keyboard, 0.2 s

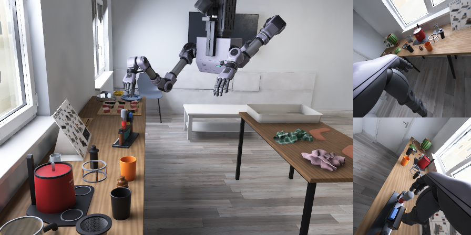R -282 429 1988, -1 100 0, -13 0 -99, 62, tips 15 8 124, 24 85 126, 5 85 126, -11 40 65, -27 38 59. L 261 337 1688, 0 100 0, 62 0 78, 96, tips 15 12 123, 26 -105 124, 5 -106 125, -16 -106 122, -40 -102 103. Base. Camera 743, 1 28 96, 100 -3 0

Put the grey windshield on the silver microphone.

R> d15 r17 w32
